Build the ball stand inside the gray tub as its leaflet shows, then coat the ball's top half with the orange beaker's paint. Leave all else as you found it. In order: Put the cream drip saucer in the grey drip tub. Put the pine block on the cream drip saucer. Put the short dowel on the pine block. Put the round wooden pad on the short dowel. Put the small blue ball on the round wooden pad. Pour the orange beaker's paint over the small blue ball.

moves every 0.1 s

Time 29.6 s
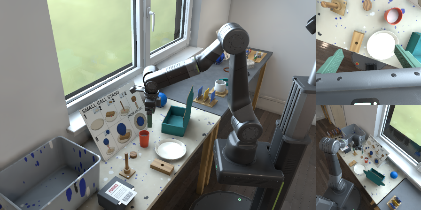C532 R495683511500600500509500600110e572576496

R501499500
B501503497
B504512488
B508523476
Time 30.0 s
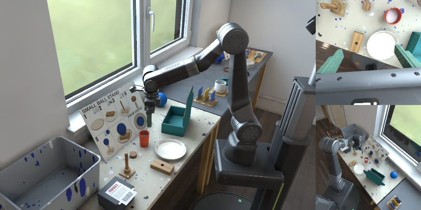C532 R494683511500600500511500599110e571576495

B512534465
B515543455
B518551448
B521556442
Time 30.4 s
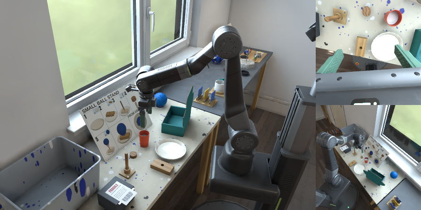C532 R489683510500600500523500597110e563576484

B523558439
B523559437
B522558439
B520554443
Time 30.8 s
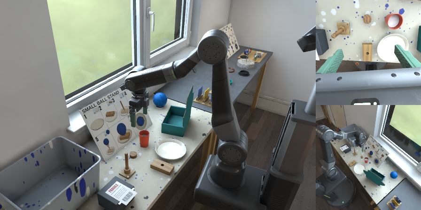C532 R480683510500600500543500590110e549576471

B518548449
R501500501 B515541456
B512532466
B508522478
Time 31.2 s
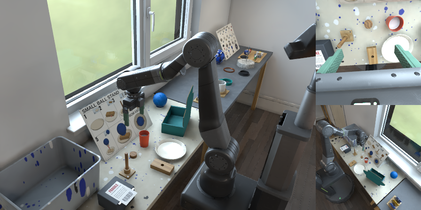C532 R474683511500600500554500584110e537576463

B503510489
hold
hold
hold
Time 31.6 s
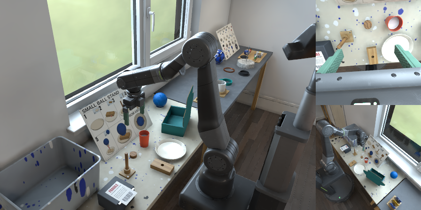C532 R475683512500600500555500583110e536576462

hold
hold
hold
R518499503498503501494
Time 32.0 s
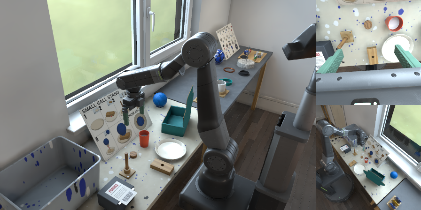C532 R475683512500600499556500583110e536576462

R536500507497506503483
R550500510495509505500
R557501511493512505484
R560503512492515506500
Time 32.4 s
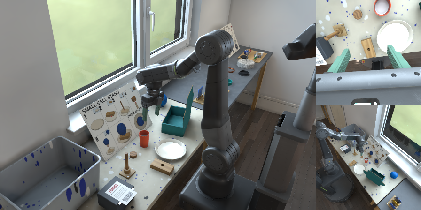C532 R498684517492599491568512573080e547573461

R559506511492516508485
R558510511493516509500
R557515512493517509485
R554521512493517509500
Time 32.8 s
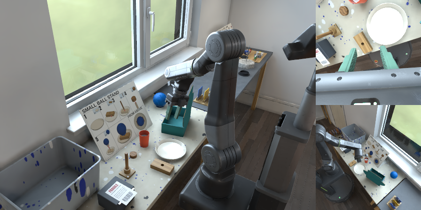C532 R523689522474595484580530551049e557572462

R551527512494517509487
R546535512495517510500
R540542510496516510489
R530550508497515509500
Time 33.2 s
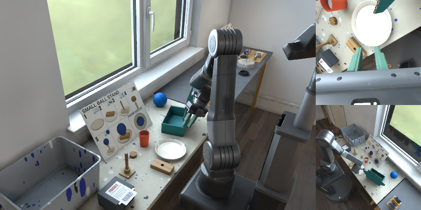C532 R542706527455588486584547527025e561576479

R521554505497513508495
R511547503498510506500
R504536502500507504500
R501520500
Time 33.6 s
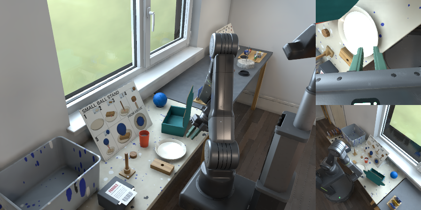C532 R546725529446584491582555515020e566586503

hold
hold
hold
hold
hold
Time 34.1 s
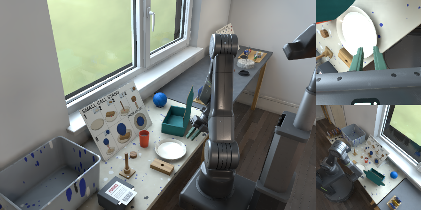C532 R546725529446584491583554515020e566587504

R500513501
R500527503
R496531502
R491528499500500500500
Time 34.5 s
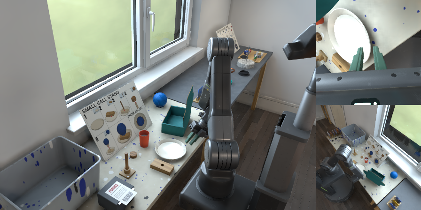C532 R545736530446584491582555515020e566594514

R488523497
R489517497
R494509498
hold
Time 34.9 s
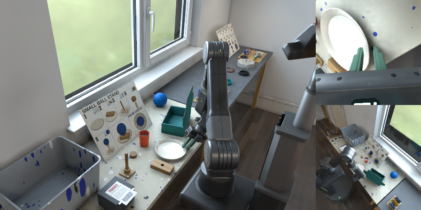C532 R542743529446584490583555515020e564600521

hold
R500499499500500500480
hold
hold
hold
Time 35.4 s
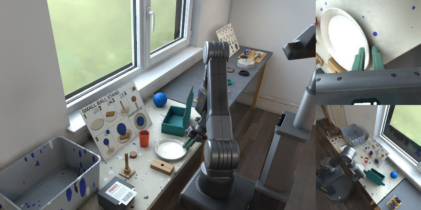C532 R542742529446584490583555515015e564600521

hold
hold
hold
hold
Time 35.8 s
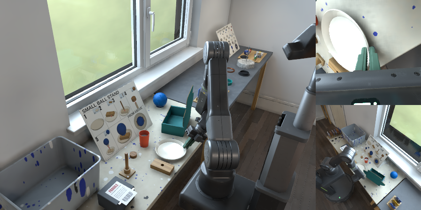C532 R542742529446583490582555514004e564600521

R500489499
R500475499
R500462499
R500452499
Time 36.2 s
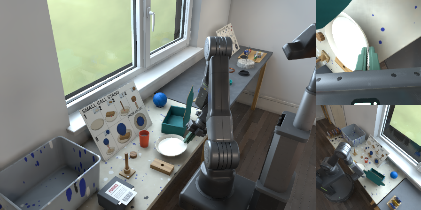C532 R542733529447584491583554515004e563592512

R500446499
R499445499
R493446496500498501500
R486449492500496501500
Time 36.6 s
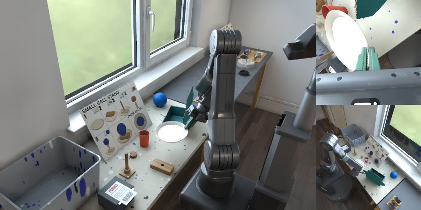C532 R540706528447584489583554517004e563579487

R475455487500495501500
R466462482500494501500
R459470478500493501500
R456476477500493501500
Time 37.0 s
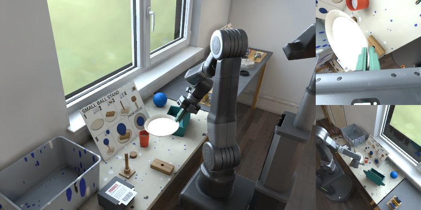C532 R525691520449584485581553525004e561573467

R454482476499493501500
R452486476499493502500
R451489476500493502500
R452490475500492501500
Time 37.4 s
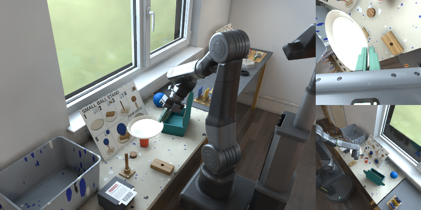C532 R506686511450584480578554532004e559571458

R451493474500491501500
R451495475499492502500
R451496475499492501500
R451497476500491501500
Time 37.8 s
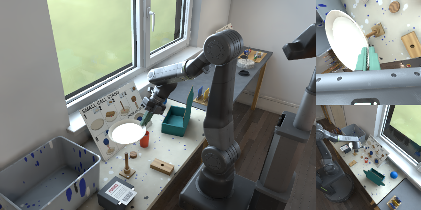C532 R482683498454585473573553543004e554572458

R451499475499491501500
R451500475499492501500
R451500476500492501500
R451500476501491500500
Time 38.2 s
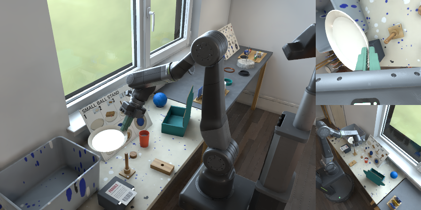C532 R461683487459585467567553553004e543574460

R451500476502491499500
R452500476502492498500
R452500476503492497500
R453500476504492497500
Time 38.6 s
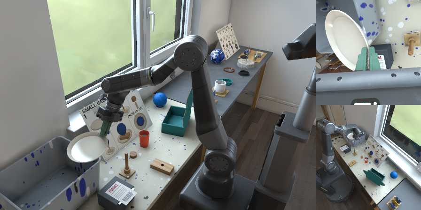C532 R439684476468589467562546564004e529578459

R453500476504493497500
R453499477504493497500
R453499477504493497500
R453499477504493498500
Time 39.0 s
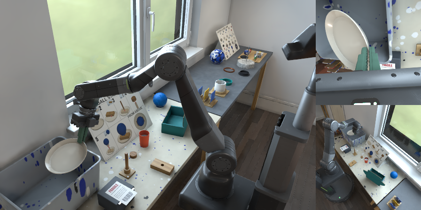C532 R418684466477593471557537573004e512585456

R453499477504494498500
R455499478503495498500
R461499480502496499500
R469498484502497500500
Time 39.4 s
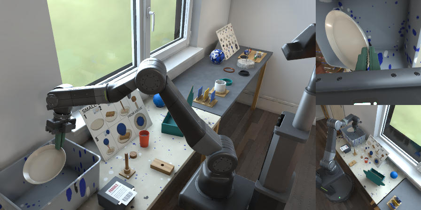C532 R399684456483595474553531579004e496596451

R484498492
R496498498
hold
hold
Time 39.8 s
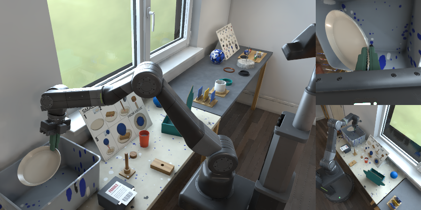C532 R396684455483595475552530580004e493599450

R502499500499499500500
hold
R502506500
R504519500499501501500
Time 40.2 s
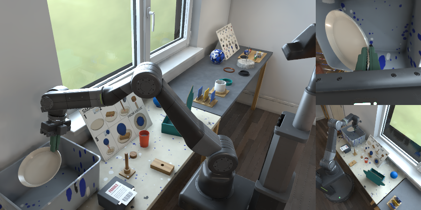C532 R396687455483595474552531580004e492600450

R505530500
R504536501
R502538500
R501539500
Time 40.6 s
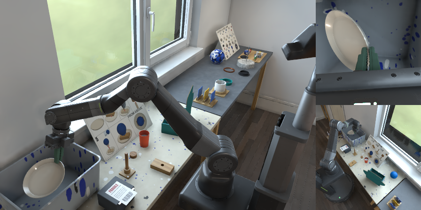C532 R397704455483595474552531580004e489603450

R501538500
R502539501
R501537501
R501533500
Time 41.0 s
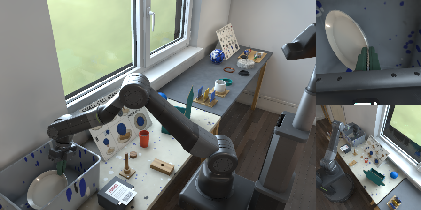C532 R397719455483595474552531580004e482611451

R502529500
R502525500
R501522500
R501522500
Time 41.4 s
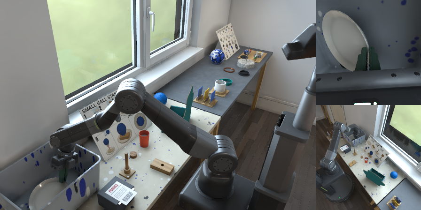C532 R397732455482595473552532579004e478616452

R501524500
R501524500
R501518500
hold
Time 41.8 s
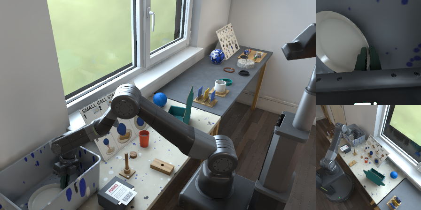C532 R397741455483595473552532579006e474622452

hold
hold
R501500499501500500522
hold
hold
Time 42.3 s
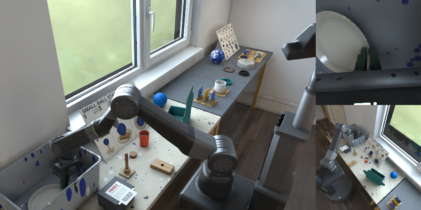C532 R397742455482595473552532579006e474622452

hold
hold
hold
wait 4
R502498501
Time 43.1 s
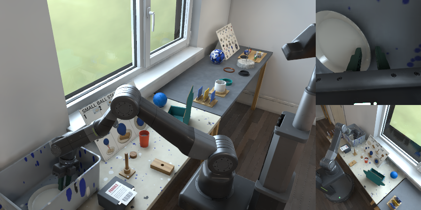C532 R397742455483595474552531579028e474622451

hold
R502498501
hold
hold
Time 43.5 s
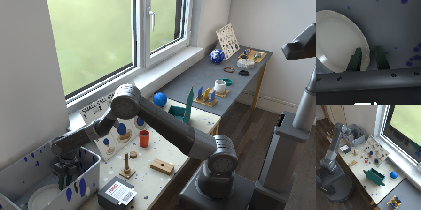C532 R397741455483595474552531579028e474622452

R503483504
R505465507
R507450506501499499500
R508444503501499498504
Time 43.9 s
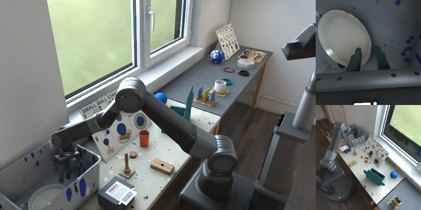C532 R399728457483595474552531580028e480614452

R513441503501499497500
R522443504501499496508
R533449503501499496500
R542456501501499496503
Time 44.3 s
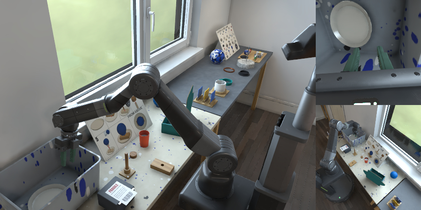C532 R408704458488596476552527581036e493599452

R549464497501499496500
R554472494501498495504
R559479491501498495500
R561484490502499495504
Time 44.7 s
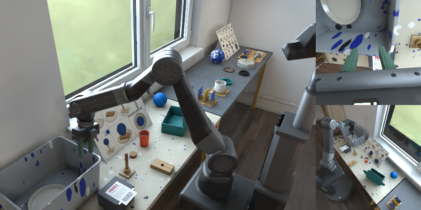C532 R431691456495597477552522583043e512585450

R562488492502499495500
R562492497501498495504
R562496507501498495500
R560499516502498494504
